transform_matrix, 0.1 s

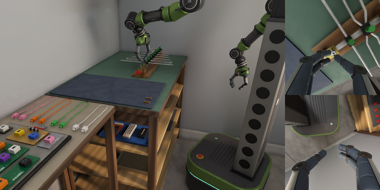R 103 -221 674, 12 0 -99, 99 0 12, 30, tips 0 -24 146, 12 23 147, -12 23 147. L 540 278 899, 0 1 -100, -33 -94 -1, 7, tips 0 13 145, 12 -12 147, -12 -12 146. Base. Camera -303 1271 1260, 59 -69 -42, -76 -65 0
right matrix: -0.003 0.993 0.121 0.103 1.000 0.003 0.000 -0.221 0.000 0.121 -0.993 0.674; gripper: 0.030; thumb: 0.000 -0.024 0.146; index: 0.012 0.023 0.147; middle: -0.012 0.023 0.147
left matrix: 0.945 -0.328 0.000 0.540 -0.328 -0.945 0.008 0.278 -0.003 -0.008 -1.000 0.899; gripper: 0.007; thumb: 0.000 0.013 0.145; index: 0.012 -0.012 0.147; middle: -0.012 -0.012 0.146
base: 0.000 0.000 0.000

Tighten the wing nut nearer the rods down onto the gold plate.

right matrix: -0.003 0.993 0.121 0.103 1.000 0.003 0.001 -0.221 0.001 0.121 -0.993 0.673
left matrix: 1.000 0.023 0.004 0.538 0.023 -1.000 0.004 0.277 0.004 -0.004 -1.000 0.899
